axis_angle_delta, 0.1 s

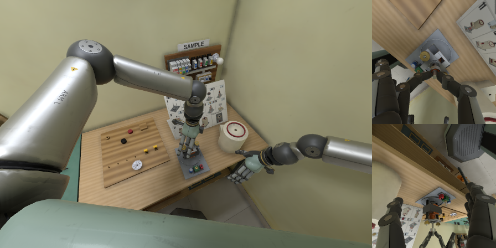R 399 -207 948, 11 46 -88, -97 25 0, 126, tips 0 -76 145, 23 74 147, 0 74 147, -23 74 146. L 482 24 994, -4 2 -100, 95 -31 -4, 8, tips 0 14 143, 23 -93 137, 0 -12 145, -23 -86 141. Base. Head 7 51. Camera 128 7 1571, 62 7 -78, 11 -99 0

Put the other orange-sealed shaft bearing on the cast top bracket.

right position: 0.1 0.0 0.0; rotation: -0.56 0.83 0.02 0.1; thumb: 0.0 0.0 0.0; index: 0.0 0.0 0.0; middle: 0.0 0.1 0.0; ring: 0.0 -0.1 0.0
left position: 0.0 0.1 -1.8; rotation: 0.60 0.78 0.15 0.2; gripper: 0.0; thumb: 0.0 -1.3 -0.5; index: 0.0 0.1 0.0; middle: 0.0 2.3 -1.0; ring: 0.0 0.2 0.1
base: 0.0 0.0 0.0
